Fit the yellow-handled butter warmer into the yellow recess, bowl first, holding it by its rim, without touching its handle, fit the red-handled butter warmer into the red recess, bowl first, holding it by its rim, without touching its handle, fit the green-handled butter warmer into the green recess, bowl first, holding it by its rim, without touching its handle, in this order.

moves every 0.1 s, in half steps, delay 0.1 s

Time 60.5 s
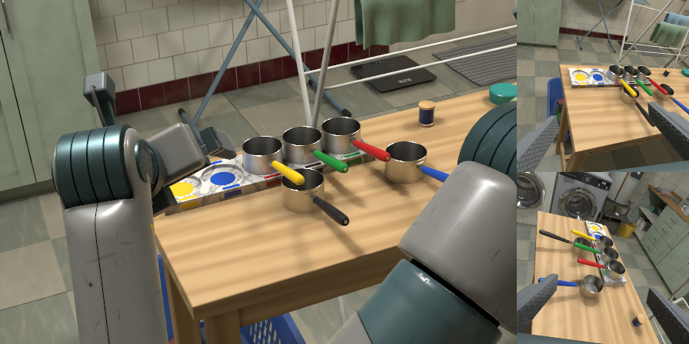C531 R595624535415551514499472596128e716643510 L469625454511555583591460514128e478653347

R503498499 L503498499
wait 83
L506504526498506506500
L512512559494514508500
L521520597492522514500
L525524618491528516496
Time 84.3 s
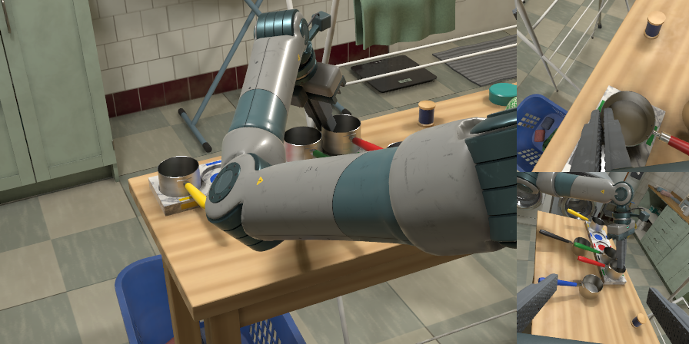C531 R595624535415551514499472596128e716643510 L521672570528585544584500446005e490638460

L499418497
L502430496
L500452496
hold
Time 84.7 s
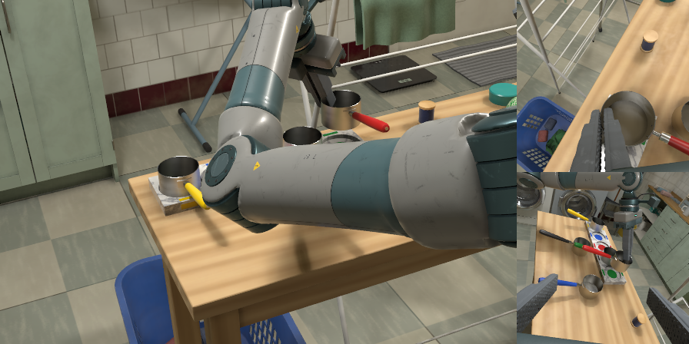C531 R595624535415551514499472596128e716643510 L521661570528586543584500446005e490634462

hold
hold
hold
L477492488
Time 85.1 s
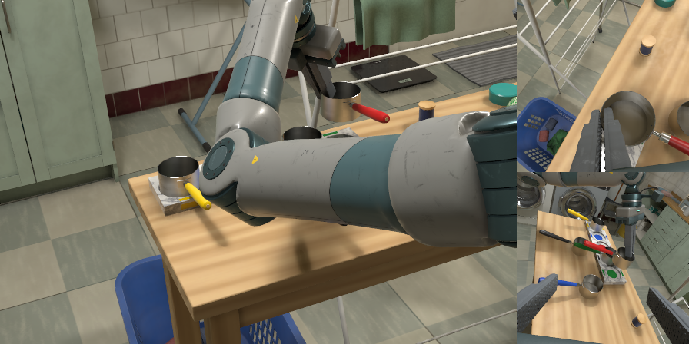C531 R595624535415551514499472596128e716643510 L521658570528586543584500446005e489632463

L453488478
L420488467
L396490457
L382494451
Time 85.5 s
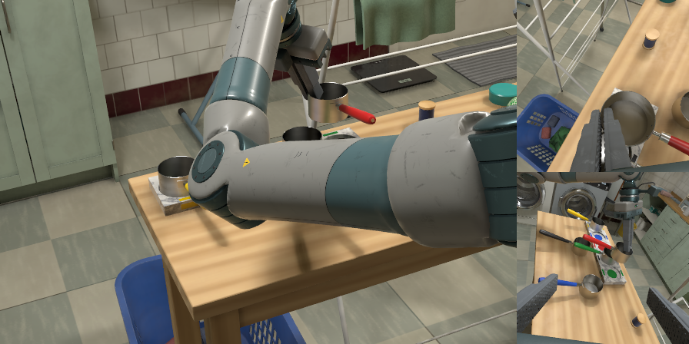C531 R595624535415551514499472596128e716643510 L511656566528585544584500446005e484631458

L377498447e450496449
L381508449
L389524454
L419548466
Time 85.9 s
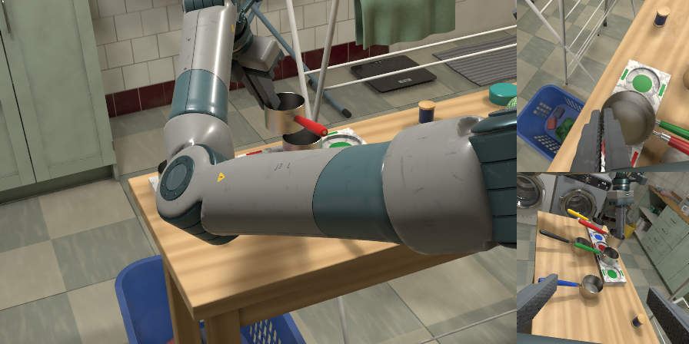C531 R595624535415551514499472596128e716643510 L492658559529585544584500445005e476631450

L453568478
L480570490
L495556496
L500534496
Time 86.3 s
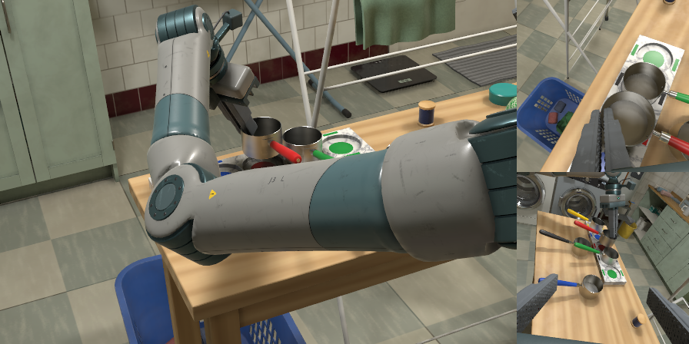C531 R595624535415551514499472596128e716643510 L486667556529585543584500445005e474634446

hold
hold
hold
L501498498
hold
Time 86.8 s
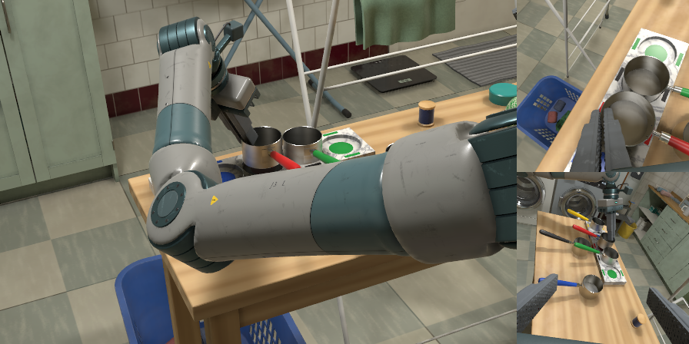C531 R595624535415551514499472596128e716643510 L486671556528585544584500446005e475636445

L501502498
L501508498
L501514498
L501516498
L501516498
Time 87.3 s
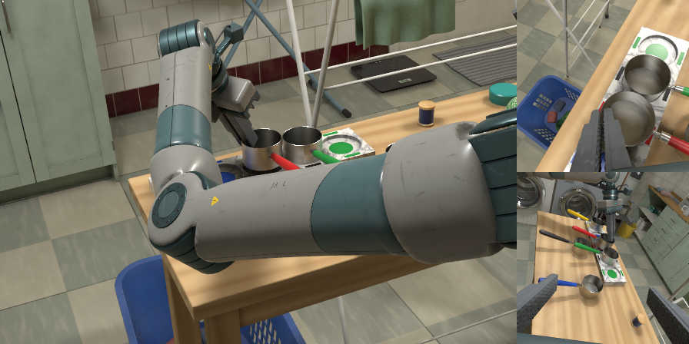C531 R595624535415551514499472596128e716643510 L486672556528586543584500446005e475637445

L501516498
L501514498
hold
hold
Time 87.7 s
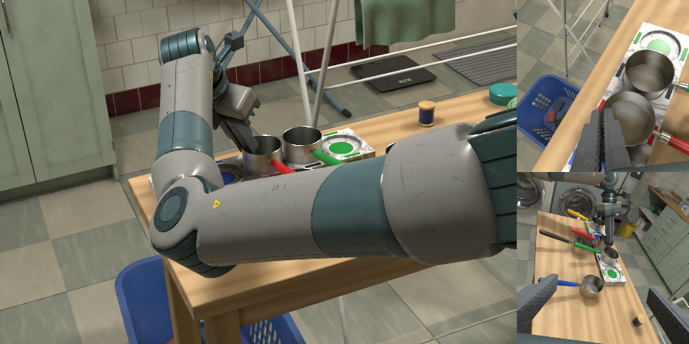C531 R595624535415551514499472596128e716643510 L486675556528586543584500446005e476638444

hold
L501502498500500500521
hold
hold
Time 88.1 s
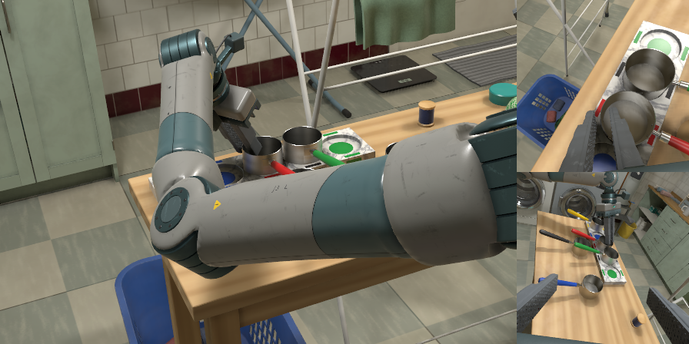C531 R595624535415551514499472596128e716643510 L486676556528586543584500446026e476638444

hold
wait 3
L499466497
L503432499
L521402507e501464529
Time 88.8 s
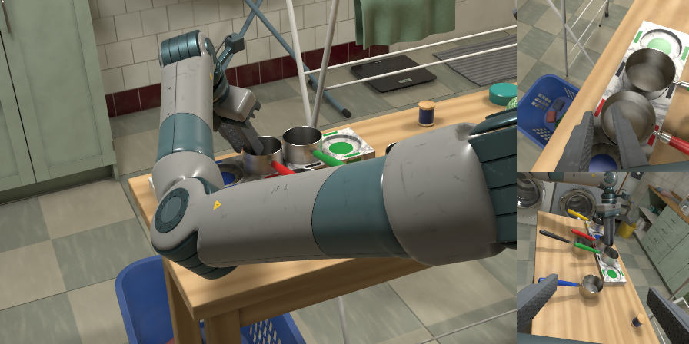C531 R595624535415551514499472596128e716643510 L486675556528586543584500446026e476638444

L544398514
L574430526
L590470533
L585510531
